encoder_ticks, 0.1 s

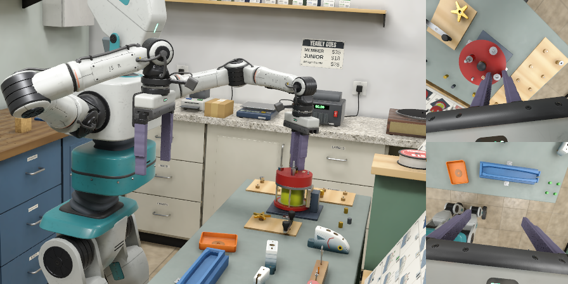R joints -23 109 54 118 120 -106 45, 320 -340 271, 0 0 -100, 0 -100 0, 128. L joints 108 42 -107 76 -76 88 79, 549 291 140, 0 0 -100, -74 68 0, 26. Torso joints 370. Base. Camera 877 -1585 654, -31 92 -23, 94 33 5
1786,3288,2665,3394,3419,839,2562,128,3275,2524,826,2911,1186,3052,2948,26,370,0,0,2048

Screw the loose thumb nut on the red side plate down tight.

1787,3289,2666,3392,3420,838,2562,128,3298,2519,791,2911,1208,3037,3256,26,369,0,0,2048
